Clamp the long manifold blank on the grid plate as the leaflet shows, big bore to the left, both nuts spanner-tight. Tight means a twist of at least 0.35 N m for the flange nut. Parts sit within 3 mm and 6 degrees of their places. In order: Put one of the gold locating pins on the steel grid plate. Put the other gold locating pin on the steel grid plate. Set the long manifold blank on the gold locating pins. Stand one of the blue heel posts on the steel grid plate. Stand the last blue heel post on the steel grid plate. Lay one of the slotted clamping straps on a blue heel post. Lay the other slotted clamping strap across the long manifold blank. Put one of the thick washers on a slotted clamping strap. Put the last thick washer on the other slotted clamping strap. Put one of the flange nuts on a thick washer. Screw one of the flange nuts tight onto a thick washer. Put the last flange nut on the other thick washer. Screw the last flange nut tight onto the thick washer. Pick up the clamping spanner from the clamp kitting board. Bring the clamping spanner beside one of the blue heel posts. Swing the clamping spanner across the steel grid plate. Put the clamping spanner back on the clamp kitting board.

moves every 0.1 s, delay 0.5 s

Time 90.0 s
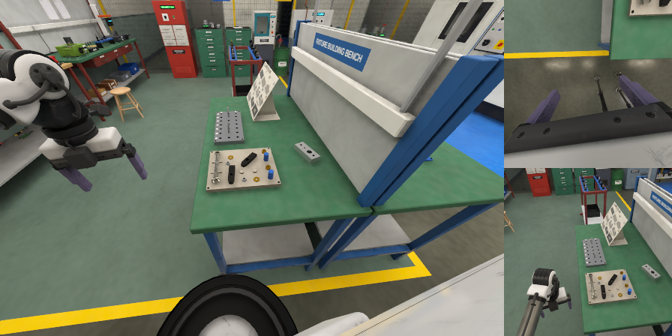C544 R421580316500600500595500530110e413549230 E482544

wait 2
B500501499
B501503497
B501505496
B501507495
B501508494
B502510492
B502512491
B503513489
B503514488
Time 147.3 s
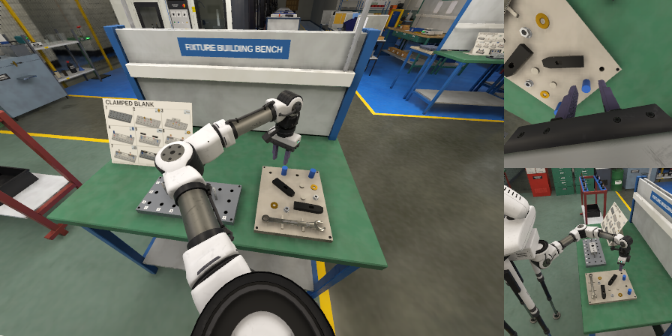C544 R534616376500600500426500567039e462572324 E508544

hold
hold
R499501500500494500500
R499503500500486500500
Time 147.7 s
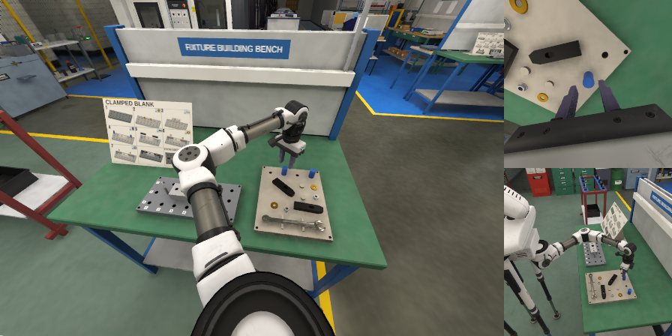C544 R540626379500600500434500575039e466577327 E508544

R499505500500477500500
R499508500500474500500e498502499
R500513500500481500500e498504499
R500517500e498507499
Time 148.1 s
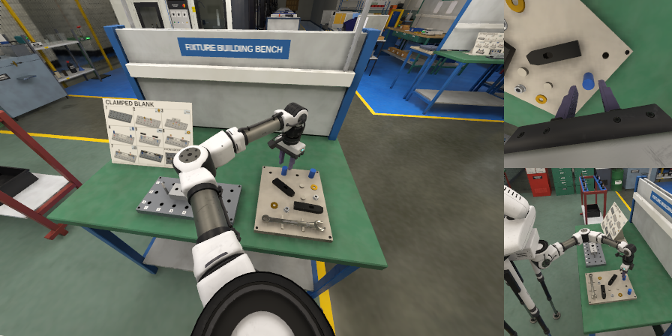C544 R540627379500600500434500575039e466578327 E508544

R500517500500498500500e499508500
R500513500500500500461
R500506500
hold
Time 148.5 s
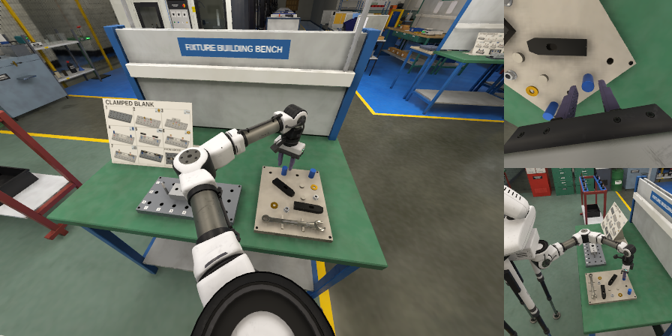C544 R539629379500600500416500554039e466579327 E508544

hold
hold
hold
hold
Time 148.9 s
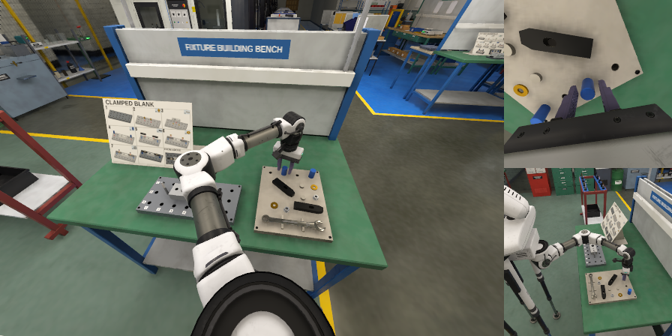C544 R539635379500600500412500547039e465582326 E508544

hold
R500493500
R500484500500499500500
R500471500501496500500
R499461500501493500500e500479499
R493452499500488500500e499474498
R485449498499485500500e493474494
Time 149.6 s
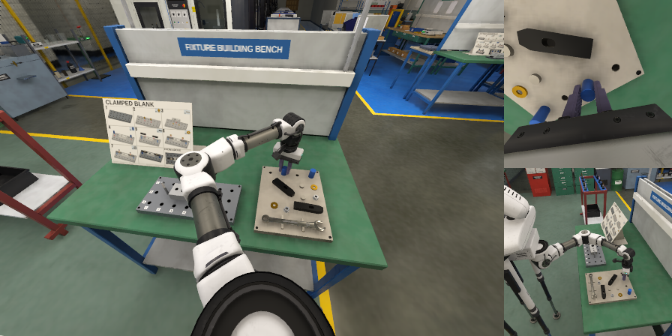C544 R539636379500600500412500548023e465582326 E508544

R469461494500483500500e478481486
R455478490500483500500e466490479
R445492488499484500500e460498474
R443497488499486500500e461501472
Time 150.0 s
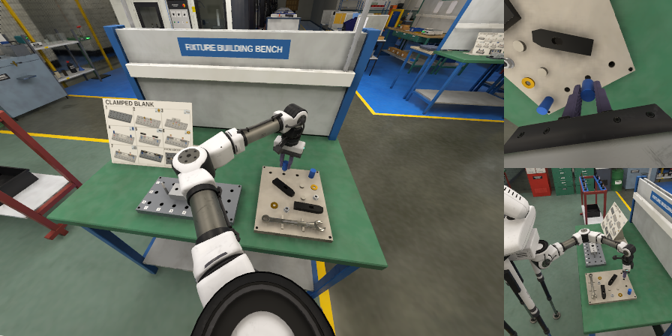C544 R539625379500600501410500543023e465577326 E508544

R443499488500487500500e462494468
R443500488500486500500e464486464
R443500488499486500500e467487463
R443500488499486500500e471496466
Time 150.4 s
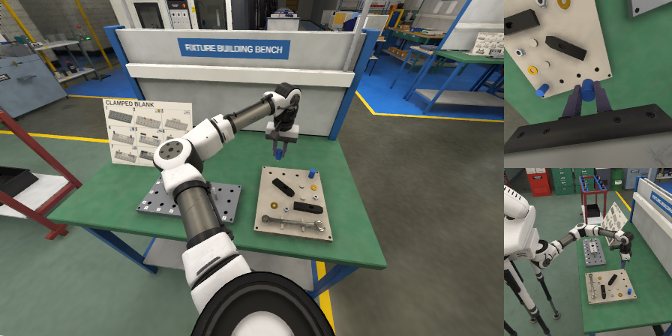C544 R528610377500600501402500522023e457569321 E508544

R443501488500486501500e473501466
R443501488500486501500e475502465
R443500488500486501500e478502466
R443499488500486500500e481503468
